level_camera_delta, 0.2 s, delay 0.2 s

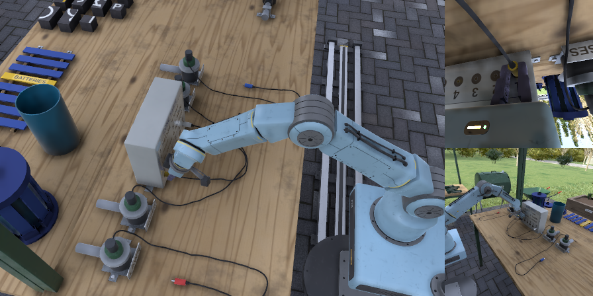R -135 964 585, -38 92 8, -20 0 -98, 14. Camera 1018, 2 81 58, 100 -2 0

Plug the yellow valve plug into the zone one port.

R495500502501500502486
